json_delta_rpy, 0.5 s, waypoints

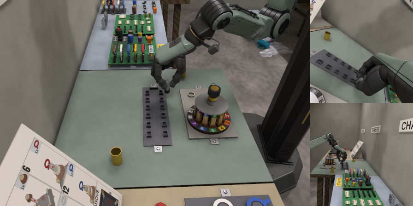R 487 308 80, 1 0 -100, 100 9 1, 9, tips 20 42 148, 31 70 150, 8 71 149, -13 51 67. Camera 454 967 572, 9 -74 -66, -99 -12 1

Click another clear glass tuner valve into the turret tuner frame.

{"arm": {"position": {"x": -84.3, "y": -31.0, "z": -10.1}, "rotation": {"roll": -0.3, "pitch": 0.6, "yaw": 0.0}, "grip": 0.00, "thumb": {"thumb_x": 1.0, "thumb_y": 14.1, "thumb_z": -4.5}, "index": {"index_x": -1.6, "index_y": -7.3, "index_z": -2.3}, "middle": {"middle_x": -0.6, "middle_y": -7.1, "middle_z": -3.0}, "ring": {"ring_x": 0.0, "ring_y": -0.4, "ring_z": 0.2}}}
